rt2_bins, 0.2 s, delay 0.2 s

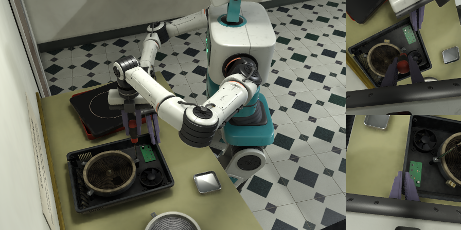R 337 187 56, -18 47 -87, 93 36 1, 8. L 402 285 206, 0 0 -100, -100 -8 0, 27. Base. Camera 248 1107 1035, 2 -74 -68, -100 -3 0

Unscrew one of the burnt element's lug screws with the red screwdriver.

0 128 128 128 128 128 128 244 128 128 128 128 128 43 255 128 128 128
